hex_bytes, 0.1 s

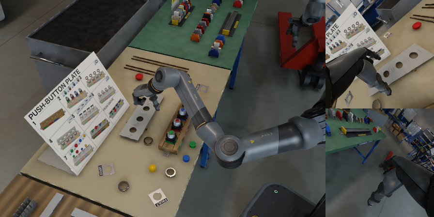R 665 839 1354, 0 100 0, 12 0 99, 96, tips 17 -13 122, 29 106 123, 6 107 125, -18 107 121. L -76 889 918, 1 100 0, 92 -1 -39, 65, tips 17 9 123, 29 -101 125, 6 -44 75, -13 -40 67. Base. Camera 991, 0 71 71, 100 0 0

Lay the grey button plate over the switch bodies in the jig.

8008008008008008000008008008008008008008008008008008008008327B68CE7FB80B7BD52D8008008008008008008008008008008008008008007FD
